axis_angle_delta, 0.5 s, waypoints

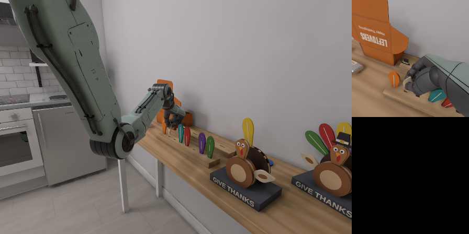R 666 268 102, 8 42 -90, 98 -20 0, 2, tips 20 46 149, 31 68 150, 8 67 150, -13 50 68. Base. Camera -39 -408 429, 71 64 -28, 67 -74 0

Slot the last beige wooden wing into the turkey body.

position: -4.7 -6.0 5.9; rotation: -0.98 0.19 0.02 14.9; gripper: 0.0; thumb: 0.1 1.1 -0.3; index: -0.1 -0.5 -0.2; middle: 0.0 -0.4 -0.2; ring: 0.0 0.0 0.0
base: 0.0 0.0 0.0
